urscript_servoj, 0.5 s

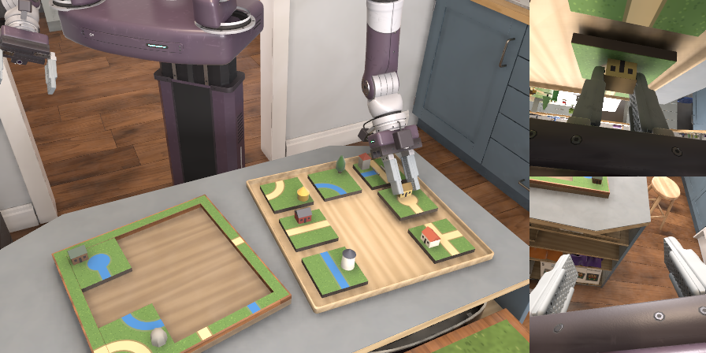R joints 55 16 58 131 -77 -63 122, 287 -176 211, 70 51 -50, 71 -56 43, 94. L joints 95 51 40 83 -60 -39 6, 140 626 44, 50 43 -75, -65 76 0, 29. Torso joints 836. Base. Camera 993 633 688, -74 -28 -61, -35 94 0
servoj([0.9659, 0.2785, 1.0125, 2.2849, -1.3508, -1.0946, 2.1249]) # right
rq_move(0) # right
servoj([1.6660, 0.8969, 0.7061, 1.4471, -1.0432, -0.6784, 0.1133]) # left
rq_move(176) # left
set_torso([0.836])
set_base([0.000, 0.000, 0.0000])

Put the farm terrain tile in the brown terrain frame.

servoj([1.6086, 0.6272, 0.7398, 1.7144, -1.1694, -0.7051, 0.0752]) # left
rq_move(252) # left
set_base([0.000, 0.000, -0.0004])
